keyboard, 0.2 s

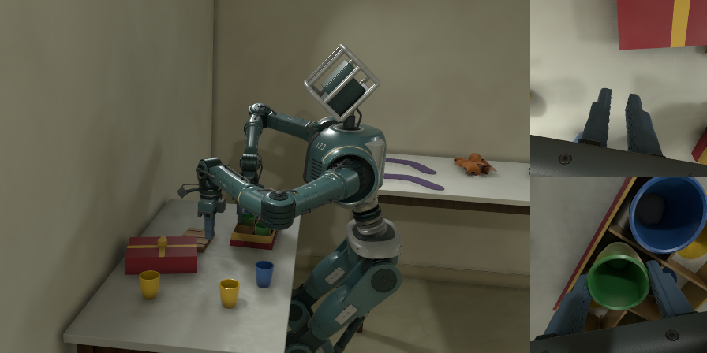R -29 762 1847, 0 100 1, 80 0 60, 56. L -138 692 1537, 0 100 0, 15 0 99, 17. Base. Camera 829, 1 31 95, 100 -5 0

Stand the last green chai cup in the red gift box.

R> z14
